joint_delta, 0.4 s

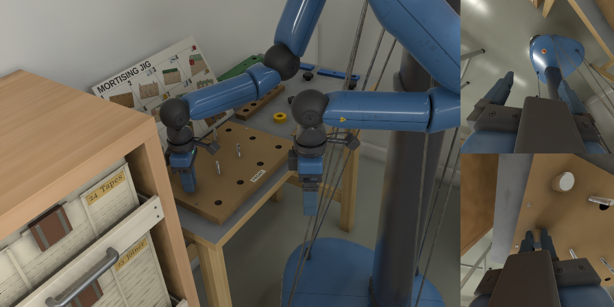R joints -39 23 69 0 -91 39, 460 95 846, 0 0 -100, 1 -100 0, 19. L joints 0 -51 145 0 -94 0, 139 216 925, 0 0 -100, 0 -100 0, 94. Torso joints 756. Base. Camera 137 976 1596, 18 -79 -58, -98 -15 -11

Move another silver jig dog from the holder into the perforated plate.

R500500498500502500511 B500500500
